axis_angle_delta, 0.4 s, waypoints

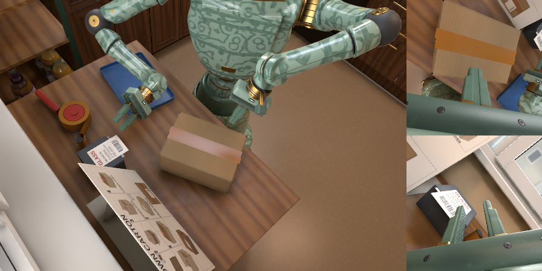R 542 -310 129, 95 -30 -1, -13 -44 89, 30. L 502 52 249, 24 -31 -92, -11 -95 30, 0. Base. Camera 1070 6 1054, -52 -3 -86, -22 97 9

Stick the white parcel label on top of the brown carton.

right position: 0.4 1.4 -5.4; rotation: -0.96 0.25 0.09 27.6
left position: 0.0 0.0 0.0; rotation: -0.97 -0.24 -0.05 0.4
base: 0.0 -0.1 0.1
